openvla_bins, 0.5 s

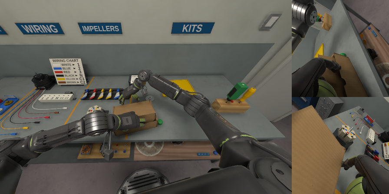R -102 41 646, 1 69 72, -99 11 -9, 94, tips 13 -5 123, 24 104 125, 6 104 125, -10 41 66, -21 39 60. L -70 153 509, -7 38 92, -96 21 -16, 96, tips 15 10 123, 24 -104 125, 7 -105 125, -10 -40 66, -21 -39 59. Base. Head -12 46. Camera 568, 0 -69 -72

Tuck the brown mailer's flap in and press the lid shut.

128 128 128 128 128 128 255 128 128 128 129 128 129 128 128 128 128 128 128 128 128 128 136 140 119 78 140 107 255 128 128 128 128 128 128 128 128 128 128 128 128 128 128 128 128 128 128 128 128
